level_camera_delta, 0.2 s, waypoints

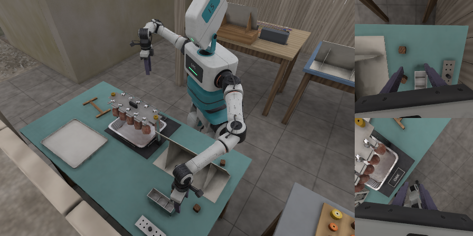R -202 790 1261, 0 100 0, 15 0 99, 39. L 15 999 438, 0 100 0, -47 0 -88, 72. Base. Camera 1091, 0 70 71, 100 1 0

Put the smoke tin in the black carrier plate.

R500500500500500500500 L500500500500500500500 B501500469
